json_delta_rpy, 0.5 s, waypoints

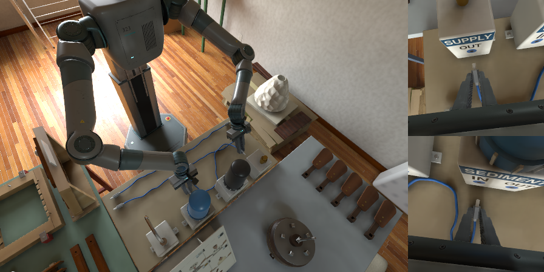R 687 -220 17, 23 -2 -97, -10 -99 0, 17. L 728 144 45, 42 -5 -91, -11 -99 0, 16. Base. Camera 901 -400 1017, -33 40 -85, 69 72 6

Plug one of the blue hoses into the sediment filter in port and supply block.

{"right": {"position": {"x": -2.0, "y": -0.3, "z": -2.3}, "rotation": {"roll": 0.0, "pitch": 0.0, "yaw": -0.5}, "grip": 0.21}, "left": {"position": {"x": 0.1, "y": 0.2, "z": -0.1}, "grip": 0.00}, "base": {"forward": 0.2, "left": -0.2, "turn_left": 0.0}}
